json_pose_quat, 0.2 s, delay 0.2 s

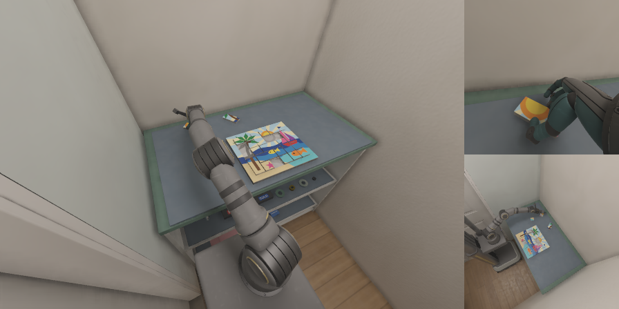R 743 28 38, 35 38 -86, 73 -68 0, 30, tips 13 10 91, 13 69 91, 6 36 62. Base. Camera 12 126 584, 61 -28 -74, -41 -91 0
{"arm": {"position": [0.743, 0.028, 0.038], "rotation": [0.106, -0.883, -0.387, -0.245], "gripper": 0.030, "thumb": [0.013, 0.010, 0.091], "index": [0.013, 0.069, 0.091], "middle": [0.006, 0.036, 0.062]}, "base": [0.000, 0.000, 0.000]}

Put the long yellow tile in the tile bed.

{"arm": {"position": [0.742, 0.027, 0.036], "thumb": [0.012, 0.011, 0.091], "index": [0.013, 0.068, 0.092], "middle": [0.006, 0.036, 0.061]}}
